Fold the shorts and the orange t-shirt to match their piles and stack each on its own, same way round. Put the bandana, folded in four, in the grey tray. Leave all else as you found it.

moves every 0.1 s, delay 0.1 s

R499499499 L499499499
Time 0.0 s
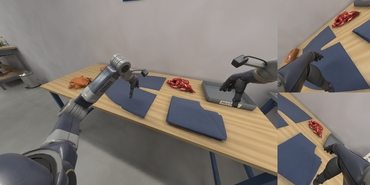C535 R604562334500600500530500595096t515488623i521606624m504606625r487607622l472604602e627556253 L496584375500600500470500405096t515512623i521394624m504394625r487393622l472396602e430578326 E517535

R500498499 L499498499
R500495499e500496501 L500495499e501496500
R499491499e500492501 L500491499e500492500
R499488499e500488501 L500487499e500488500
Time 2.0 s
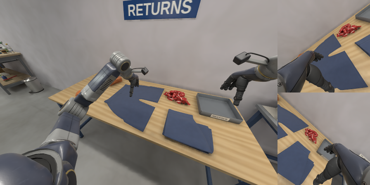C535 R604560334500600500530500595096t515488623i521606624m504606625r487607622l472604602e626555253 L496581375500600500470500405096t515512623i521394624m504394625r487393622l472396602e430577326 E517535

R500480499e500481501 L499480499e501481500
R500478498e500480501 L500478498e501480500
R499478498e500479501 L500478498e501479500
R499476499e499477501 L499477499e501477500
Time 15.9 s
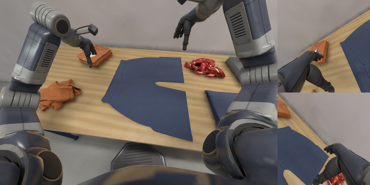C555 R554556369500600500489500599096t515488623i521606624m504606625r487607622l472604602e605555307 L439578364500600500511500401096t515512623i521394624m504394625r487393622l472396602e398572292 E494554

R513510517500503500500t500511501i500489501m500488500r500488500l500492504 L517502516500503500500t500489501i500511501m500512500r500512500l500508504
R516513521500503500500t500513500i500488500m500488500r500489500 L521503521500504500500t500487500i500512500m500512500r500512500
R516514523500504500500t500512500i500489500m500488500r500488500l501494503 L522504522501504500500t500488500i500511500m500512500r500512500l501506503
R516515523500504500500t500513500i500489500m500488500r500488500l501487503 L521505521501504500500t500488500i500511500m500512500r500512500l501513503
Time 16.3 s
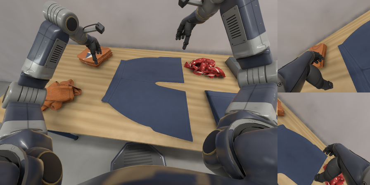C555 R559561377500600499493501600078t515500624i521593626m504594625r488594622l472596606e605557307 L446578371500600499506499400078t515500624i521407626m504406625r488406622l472404606e403570297 E494554

R515516522501504499500t500514500i500489500m500488500r500488500l500482502 L519506520501504500500t500486500i500511500m500512500r500512500l500518502
R515516521501504499500t500512500i500489500m500488500r500488500l500486501 L519507520500504500500t500488500i500511500m500512500r500512500l500514501
R514517521501505500500t500499500i500499500m500499500r500494500l500496500 L518507520500504500500t500499500i500503500m500503500r500505500l500504500
R514518521501505500500t501509498i500494499m500497499r500495500l500497500 L517508519501504500500t500491499i500505499m500503499r500505500l500503500
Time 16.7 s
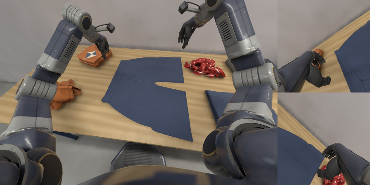C555 R566568387500600499499501600046t515517624i521578626m504578625r488578622l472578609e604560308 L455581381500600499500499400046t515483624i521422626m504422625r488422622l472422609e411569303 E494554

R513518520501504500500t500501500i500496500m500496500r500497500 L516509518501504500500t500499500i500504500m500504500
R512518520500504500500t500503500i500495500m500495500e495502504 L514510518501504500500t500497500i500505500
R512519520500504500500t500502500m500499500l500499500 L513510517501504500500t501490498i500506499m500503499l500501500
R512518519501504500500t501520496i500490498m500496499 L512510516501504500500t502473493i500514497m500506498e514497507
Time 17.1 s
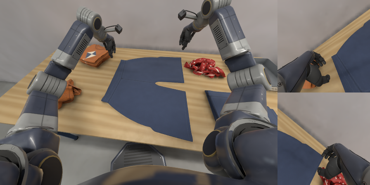C555 R572576397500600499506501600039t515520624i521573625m504574625r488573622l472575609e602562309 L462585390500600499494499400038t515480624i521427625m504427625r488427622l472425609e418569307 E494554

R511520518501504500500t500501500i500499500m500499500 L511510516501504500500t500496500i500502500m500502500
R510520518501504499500t500506499i500496499m500497499 L510511516501504499500t499511502i500495501m500499501
R509521518501503499500t499491502i500505501m500501501 L510513515500503499500m500497501
R510521517501503500500 L508514514500502500500
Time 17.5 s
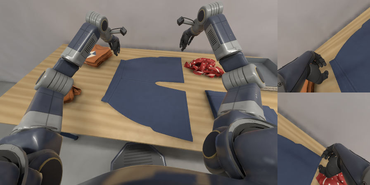C555 R577585405500600499512501599027t516528623i521569625m504571625r488573622l472575609e598564311 L467590397500600500487500401024t516470623i521432625m504430625r488427622l472425609e424568310 E494554

R509522516500503500500 L507515514501502500500
R509524516i500501500 L507517513501502500500
R507525516501502500500 L506519512501502500500
R507524514501502500500 L505519511501502500500
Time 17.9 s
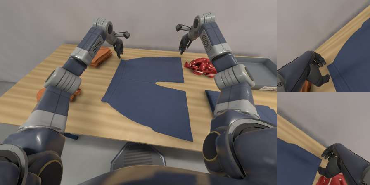C555 R581595413500600499515501599035t515522624i521572625m504572626r488573622l472575609e594566314 L470597404500600500484500401035t515479624i521429625m504428625r488427622l472425609e431568312 E494554

R506519511501502500500 L503515509
R504514507 L502511505500501500500
R502507503 L500505502
hold
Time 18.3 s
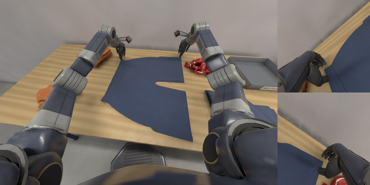C555 R584604419500600500518501598035t515522624i521572625m504572626r488573622l472575609e589568316 L472604408500600500482500402035t515479624i521429625m504428625r488427622l472425609e436569312 E494554

L499499498
hold
R499499498
hold
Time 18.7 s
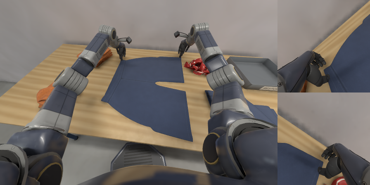C555 R584605419500600500518500598035t515522624i521572625m504572626r488573622l472575609e589569317 L472605409500600500482500402035t515479624i521429625m504428625r488427622l472425609e437570313 E494554

hold
hold
R498498498 L499498498
R498497497
L499498498
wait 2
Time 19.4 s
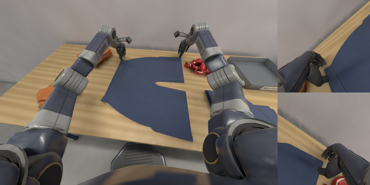C555 R584604419500600500518500598035t515522624i521572625m504572626r488573622l472575609e590569316 L472604409500600500482500402035t515479624i521429625m504428625r488427622l472425609e436569313 E494554

hold
R499501498 L499501498
R499503498 L499503498
R500505497 L499505497
R500506496 L499507497
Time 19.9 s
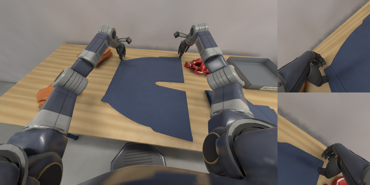C555 R584605419500600500518500598035t515522624i521572625m504572626r488573622l472575609e590569316 L472605409500600500482500402035t515479624i521429625m504428625r488427622l472425609e436570313 E494554

R500507496 L499508497
R500507497 L499507497
R500505497 L499505498
R499503497 L499504498
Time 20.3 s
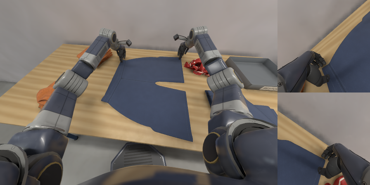C555 R584609418500600500518500598035t515522624i521572625m504572626r488573622l472575609e591572315 L472608408500600500482500402035t515479624i521429625m504428625r488427622l472425609e435572312 E494554

hold
hold
hold
L499500499
R499500499 L499501499
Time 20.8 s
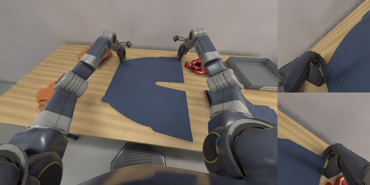C555 R584610418500600500518500598035t515522624i521572625m504572626r488573622l472575609e591573315 L472609408500600500482500402035t515479624i521429625m504428625r488427622l472425609e435573312 E494554

R500501499 L500501498
R499501498 L500501498
R499500498 L499501498
L499502499
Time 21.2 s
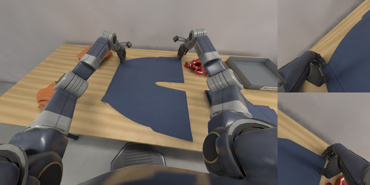C555 R584610418500600500518500598035t515522624i521572625m504572626r488573622l472575609e591573315 L472610408500600500482500402035t515479624i521429625m504428625r488427622l472425609e435573312 E494554

R500501499 L499502499
R499501499 L499503498
L499503498
R499500498 L499502499
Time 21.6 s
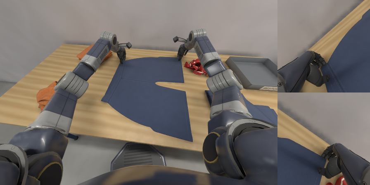C555 R584611418500600500518500598035t515522624i521572625m504572626r488573622l472575609e591573315 L472612408500600500482500402035t515479624i521429625m504428625r488427622l472425609e435574312 E494554

hold
R500501499 L500501498
hold
R498500499 L499502498
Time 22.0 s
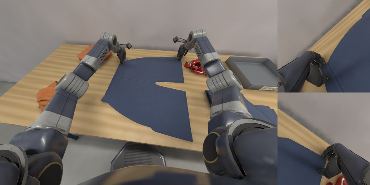C555 R584611418500600500518500598035t515522624i521572625m504572626r488573622l472575609e591574315 L472612408500600500482500402035t515479624i521429625m504428625r488427622l472425609e435574312 E494554

Lt500500501
hold
Lt500500501
hold
hold
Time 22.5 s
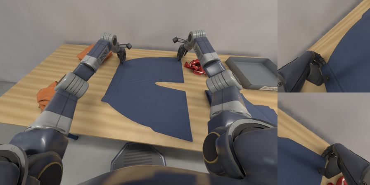C555 R584612418500600500518500598035t515522624i521572625m504572626r488573622l472575609e591574315 L472612408500600500482500402035t515478625i521429625m504428625r488427622l472425609e435574312 E494554

R500500498
R500501498 L499503499
hold
R499501499
hold
R499501499t500499500 Lt501500499
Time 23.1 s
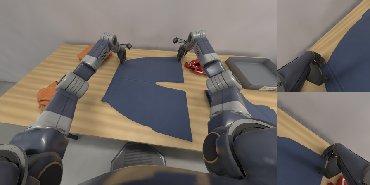C555 R584612418500600500518500598035t515522624i521572625m504572626r488573622l472575609e591574315 L472612408500600500482500402035t515478625i521429625m504428625r488427622l472425609e436574312 E494554

R499502499
hold
Rm500500499 Lt501500500
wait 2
Ri500499500r500499500 Lt501501501r500501500
Rt500504500i500495500m500496501r500495500l500496500 L499502498t500496500i500504500m500504500r500505500l500504500
R499502497r500495500 L499502497
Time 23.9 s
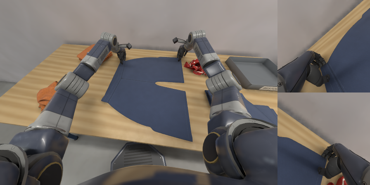C555 R584612418500600500518500598035t515522624i521572625m504572625r488573622l472575609e591574315 L472612408500600500482500402035t515479624i521429625m504428625r488427622l472425609e436574312 E494554

R499502496t500504500i500495500m500496500r500495500l500495500 L499503496t500496500i500504500m500504500r500505500l500505500
Rt501504500i500495500m500495500r500495500l500495500 L499503496t500496500i500504500m500504500r500505500l500505500
R499502497t501504500i500495500m500495500r500495500l500495500 L498503496t500496500i500504500m500504500r500505500l500505500
R499502496t500504500i500495500m500495500r500495500l500494500 L498504497t500496500i500504500m500504500r500505500l500505500
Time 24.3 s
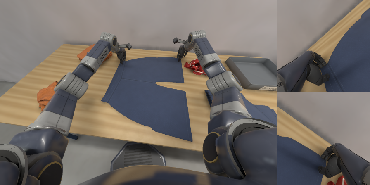C555 R584612417500600500518500598026t515525624i521566625m504567625r488566622l472569609e591575315 L472612407500600500482500402027t515475624i521433625m504433625r488434622l472431609e435575312 E494554

R499503496t500505500i500495500m500495500r500495500l500494500 L498504497t500496500i500504500m500504500r500505500l500506500
R499503496t500504500i500494500m500495500r500495500l500494500 L498504496i500505500m500504500r500505500l500506500
Rt500504500i500494500m500495500r500494500l500494500 L498504496t501496500i500505500m500505500r500505500l500506500
R500502497t500505500i500494500m500495500r500494500l500494500 L498504497t501496500i500505500m500505500r500505500l500506500
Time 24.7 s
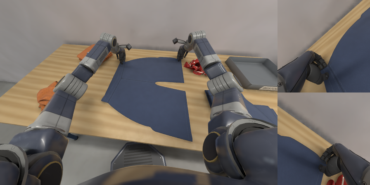C555 R583612416500600500518500598015t515530624i521559626m504560625r488559622l472561609e592575314 L472612406500600500482500402018t514471624i521438625m504438625r488441622l472439609e433576311 E494554

R500503496i500494500m500495500r500494500l500494500 L498504497t500496500i500506500m500505500r500505500l500506500
R500503496t500505500i500493499m500495500r500494500l501494500 L498504496t500496500i500506500m500505500r500506500l501506500
R499503497t500506500i500492499m500495500r500494500l501494500 Lt500495500i500507499m500505500r500506500l501506500
Rt500506500m500494500r500495500 Lt501495500i500508499m500505500r500506500l500505500
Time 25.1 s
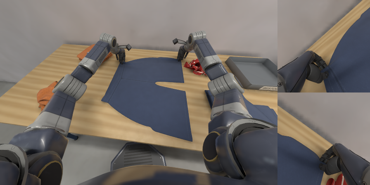C555 R583612415500600500518500598005t515534625i521553626m504555626r488552622l472554610e593576313 L472612405500600500482500402010t514467624i521443626m504443625r488447622l472446610e432577311 E494554

Rm500494499 Lt501494500i500508499m500505500
Rt500506499m500498499 Lt501498500i500503499m500506500
Rt502523492i498487495m501494496 L498504498m500507499
Rt504537482i497479490m501490494 Lt502485496i499510497m500504498
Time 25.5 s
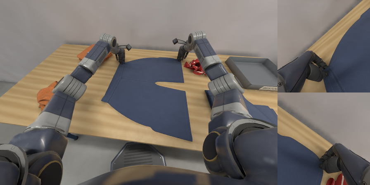C555 R583612415500600501518500598002t515535626i522551626m504552626r487547622l473549610e593576313 L472612405500600501481501402005t514467626i522447627m504447626r488453622l472451610e432577311 E494554

Rt506544475i497474487m501487493 Lt504468488i498517493m500507495
Lt507455478i497524488m501510493
R501503499 Lt508454475i497525487m501512493
hold
hold
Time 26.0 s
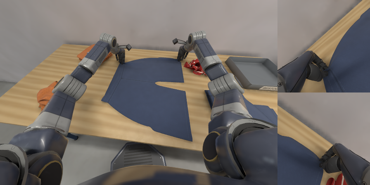C555 R583612415500600500518500598000t515537625i521551626m504552626r488547622l473549610e593576313 L472612405500600500482500402002t513465625i521449626m503448626r487453622l472451610e432577311 E494554

Rt506543475i497474486m501486492
hold
R500501498 L497503499
R500498498 L497500498
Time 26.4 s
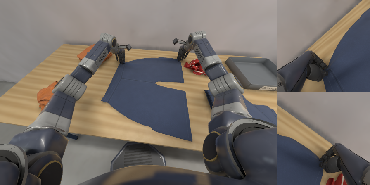C555 R583612415500600500518500598000t515537625i521551626m505552626r488547622l473549610e593576313 L472612405500600500482500402001t513465625i521449626m501449625r488453622l472451610e432577311 E494554

R500493497499501499500 L497496497
R499487494 L497492496t508456476
R499483492 L497489495
R499484492 L497489494
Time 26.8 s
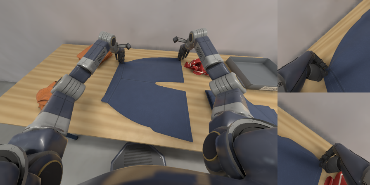C555 R583609413500600499519501598000t515538625i521551626m505552626r488547622l473549610e594575312 L471610404500600500482500402001t513464625i521449626m501449625r488453622l472451610e431576310 E494554

R498485491 L498490494
R498486491 L498492495
R498487490 L498492494
R498487489 L497492493
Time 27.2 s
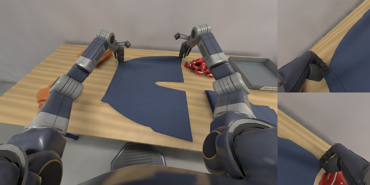C555 R583603410500600500519500598000t515538625i521551626m505552626r488547622l473549610e597574311 L471606402500600500482500402000t513464625i521449626m501449625r488453622l472451610e429576310 E494554

R497487488 L497492492
R497487487 L498493492
R496488487 L498494491
R496488486 L498495491
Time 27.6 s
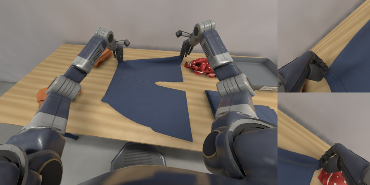C555 R582597405501600500519500598000t515538625i521551626m505552626r488547622l473549610e599574309 L470603399500600500482500402000t513464625i521449626m501449625r488453622l472451610e427576309 E494554

R497490486e506497496 L498496492
R497493489e504497498 L498497493
R498496493e502498499 L498498495
hold
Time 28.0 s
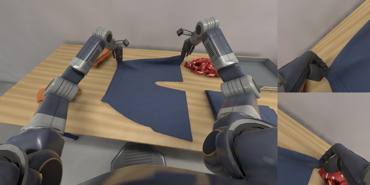C555 R581594400500600500519500598000t515538625i521551626m505552626r488547622l473549610e602573307 L470602396500600500482500402000t513464625i521449626m501449625r488453622l472451610e425577308 E494554

hold
hold
hold
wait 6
R499494494 L499497496
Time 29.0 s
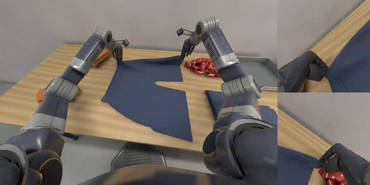C555 R581594400500600499519501598000t515538625i521551626m505552626r488547622l473549610e603573307 L470602396500600500482500402000t513464625i521449626m501449625r488453622l472451610e425577308 E494554

R498488489 L499493493
R497481483 L498489490
R495477479 L497487488500500499500
R495476478 L497486487
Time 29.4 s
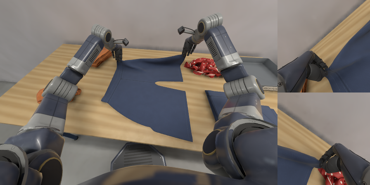C555 R580590396500600499519500598000t515538625i521551626m505552626r488547622l473549610e604572305 L470599394500600500482500402000t513464625i521449626m501449625r488453622l472451610e423576307 E494554

R495477478 L497486487
R495477477 L498486487e493493499
R495477476 L498487487
R495478476 L498487486
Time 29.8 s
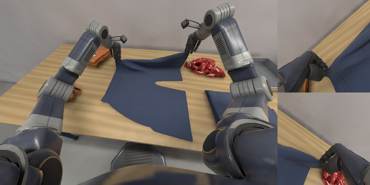C555 R578580386500600500519500598000t515538625i521551626m505552626r488547622l473549610e607569303 L469593389500600500482500402000t513464625i521449626m501449625r488453622l472451610e420575306 E494554

R495479476e506490495 L497488486
R495479476e506489495 L497488486
R495479476e505489496 L497488485
R494480475 L497489485
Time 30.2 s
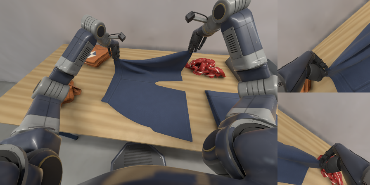C555 R576571376501600500519500598000t515538625i521551626m505552626r488547622l473549610e610566301 L468589383500600500482500402000t513464625i521449626m501449625r488453622l472451610e417574305 E494554

R494479475e507485493 L497489485
R494480474e511477489 L497489485
R495481474e512471484 L497489484
R495482473e512471481 L497489484
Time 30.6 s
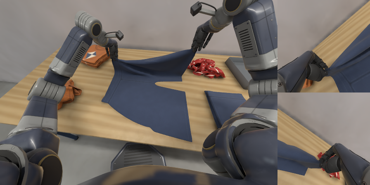C555 R574563366501600500519500598000t515538625i521551626m505552626r488547622l473549610e614559297 L467585377500600500482500402000t513464625i521449626m501449625r488453622l472451610e414574304 E494554

R494481473e508474484 L496489484
R494482473e503487493 L496490484
R494483474e499497501 L496491484
R495486479e497501505 L496493487
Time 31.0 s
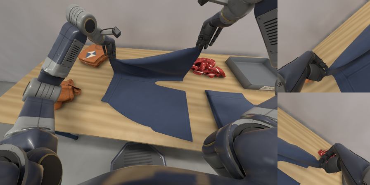C555 R572555355501600500519500598000t515538625i521551626m505552626r488547622l473549610e618549291 L466579371500600500482500402000t513464625i521449626m501449625r488453622l472451610e411573303 E494554

R496490484 L497495490
R498495491
hold
R500499499
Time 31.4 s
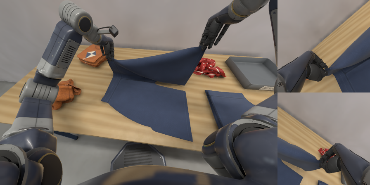C555 R570550348500600500519500598000t515538625i521551626m505552626r488547622l473549610e617548291 L465577367500600500482500402000t513464625i521449626m501449625r488453622l472451610e410572302 E494554

hold
hold
hold
hold
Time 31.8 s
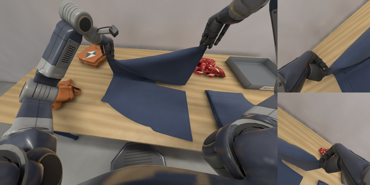C555 R570550348500600499519501598000t515538625i521551626m505552626r488547622l473549610e617548291 L465577367500600500482500402000t513464625i521449626m501449625r488453622l472451610e410572302 E494554

hold
hold
hold
hold
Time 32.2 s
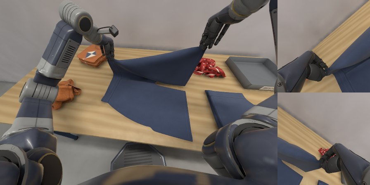C555 R570550348500600499519501598000t515538625i521551626m505552626r488547622l473549610e617548291 L465577367500600500482500402000t513464625i521449626m501449625r488453622l472451610e410572302 E494554

hold
hold
hold
hold
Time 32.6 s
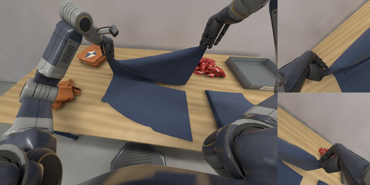C555 R570550348500600499519501598000t515538625i521551626m505552626r488547622l473549610e617548291 L465577367500600500482500402000t513464625i521449626m501449625r488453622l472451610e410572302 E494554

hold
R499499499
R499499501 L499499500 B499500499
R498499503 L498499501 B497501498
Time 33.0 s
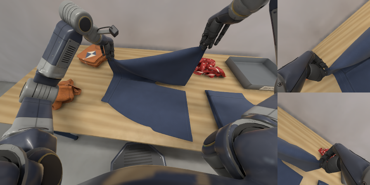C555 R570550348500600499519501598000t515538625i521551626m505552626r488547622l473549610e617548291 L465577367500600500482500402000t513464625i521449626m501449625r488453622l472451610e410572302 E494554

R498499503500499500500 L497499502 B496501498
R498498501
hold
hold
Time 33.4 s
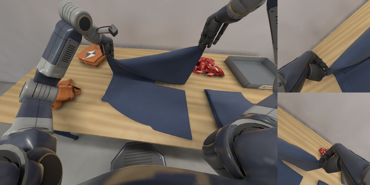C555 R570550350500600499518501598000t515538625i521551626m505552626r488547622l473549610e617548292 L464577368500600500482500402000t513464625i521449626m501449625r488453622l472451610e410572302 E494554

hold
hold
hold
hold
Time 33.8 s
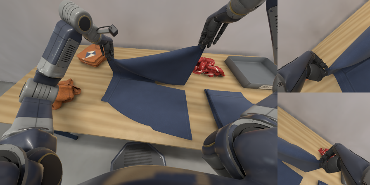C555 R570550350500600499518501598000t515538625i521551626m505552626r488547622l473549610e617548292 L464577368500600500482500402000t513464625i521449626m501449625r488453622l472451610e410572302 E494554

E502497
E508482
E517459
E522444
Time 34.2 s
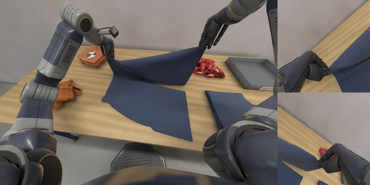C553 R571551349500600499519501598000t515538625i521551626m505552626r488547622l473549610e617548291 L466578368500600500481500402000t513464625i521449626m501449625r488453622l472451610e411572303 E495553

E521448
hold
hold
hold
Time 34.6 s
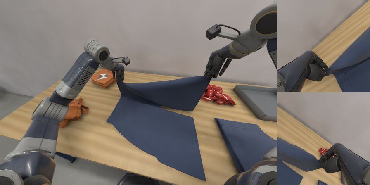C541 R581554340500600499528501596000t515538625i521551626m505552626r488547622l473549610e622552278 L477581368500600500472500404000t513464625i521449626m501449625r488453622l472451610e417576308 E500541

hold
hold
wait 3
R499499498502500499500e502499496 L499499498502500499500
R499500497505500499500e505499490 L499500497505500499500
